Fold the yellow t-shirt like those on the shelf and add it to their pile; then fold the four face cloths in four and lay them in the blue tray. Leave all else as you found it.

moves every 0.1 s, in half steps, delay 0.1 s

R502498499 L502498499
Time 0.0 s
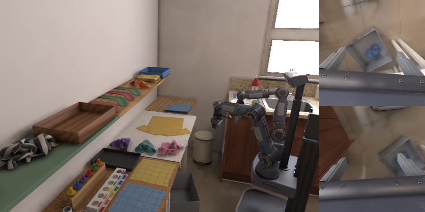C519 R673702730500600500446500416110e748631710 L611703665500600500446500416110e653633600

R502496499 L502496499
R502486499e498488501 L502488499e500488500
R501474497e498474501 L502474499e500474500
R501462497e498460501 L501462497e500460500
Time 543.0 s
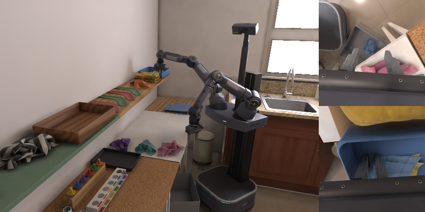C519 R502626829501597522404495526015e578585810 L561705635500600500414500449055e603593675

hold
R504498500503500501496
hold
R504500498500500500500
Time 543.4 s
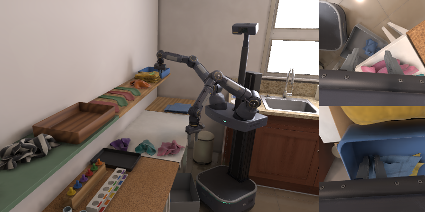C519 R502626829501597523404495526012e579584810 L561705635500600500414500449055e603593675

hold
R502500499500500500494
R502500499500500500494
hold
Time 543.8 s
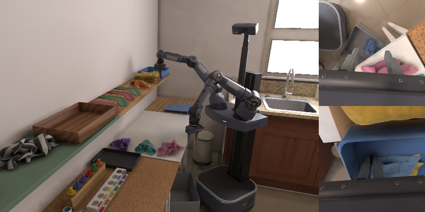C519 R502626829501597523404495527003e578585810 L561705635500600500414500449055e603593675

hold
hold
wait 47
R503482507500500504500
R504464514498498510500
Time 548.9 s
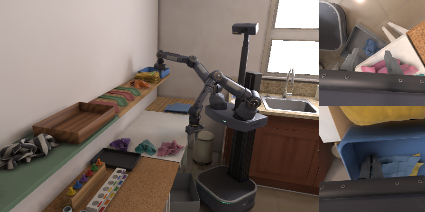C519 R502626830501597523404494526003e578584810 L561706635500600500414500449055e603593675

R504452516499498513500
R504452516499498513500
R503454516499498513500
R502454519499498513500
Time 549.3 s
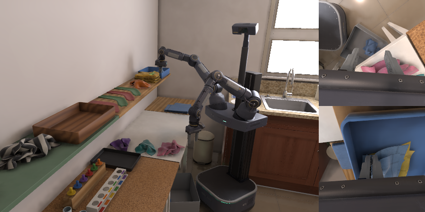C519 R502615834490597522404485525003e582582810 L561705635500600500414500449055e603593675

R501448523500496522500
R501440528503496532500
R503438532505496537500
R500438530505496537500
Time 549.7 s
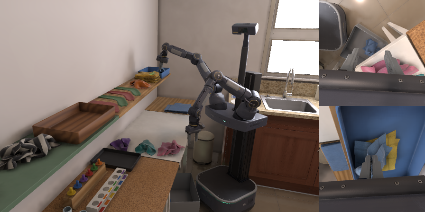C519 R501605839472593523408467522003e591576811 L561705635500600500414500449055e603593675

R498438531505494537500e558470497
R498436531503494538500
R501436532503496538500
R502434530505496537500
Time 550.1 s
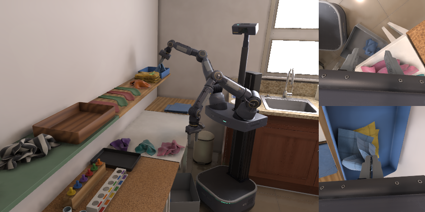C519 R500591847446580524421441518003e602571811 L561705635500600500414500449055e603594675

R502434521504496535500
R502432506503498533500
R504432498503498532500
R504430498503498532500
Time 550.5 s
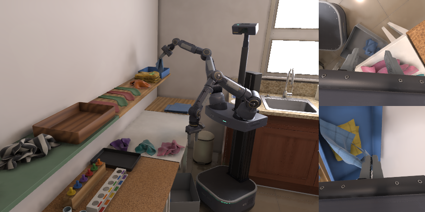C519 R500578848428565525436424514003e611567809 L561705635500600500414500449055e603594675

R504432500503498532500
R504430500503498532500
R504430498503498532500
R504432500503500532500
